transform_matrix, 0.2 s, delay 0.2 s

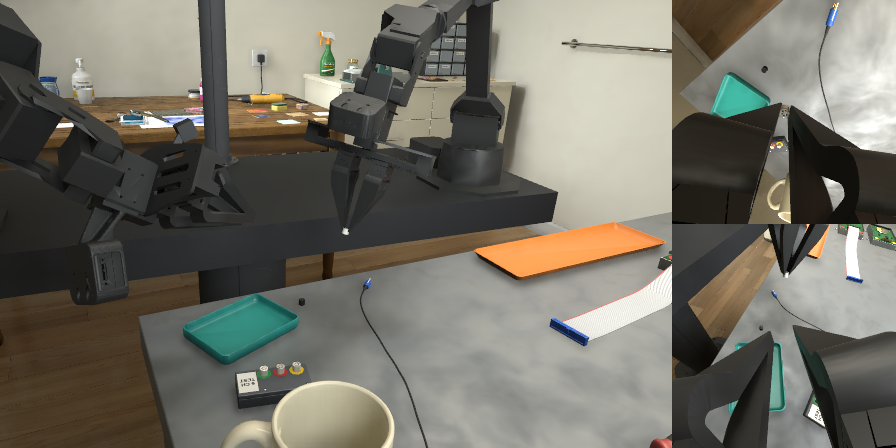R 426 -102 149, -22 82 -54, 81 46 36, 17. L 384 39 114, 7 -28 -96, 70 70 -15, 7. Camera 900 -210 337, -85 38 -37, 40 92 4
right matrix: -0.538 0.814 -0.220 0.426 0.356 0.456 0.816 -0.102 0.764 0.360 -0.535 0.149; gripper: 0.017
left matrix: -0.713 0.697 0.072 0.384 0.656 0.700 -0.282 0.039 -0.247 -0.154 -0.957 0.114; gripper: 0.007

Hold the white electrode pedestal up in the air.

right matrix: -0.383 0.911 -0.151 0.433 0.291 0.275 0.916 -0.069 0.876 0.307 -0.371 0.143
left matrix: -0.760 0.630 0.162 0.408 0.498 0.724 -0.477 0.040 -0.418 -0.282 -0.864 0.149; gripper: 0.000
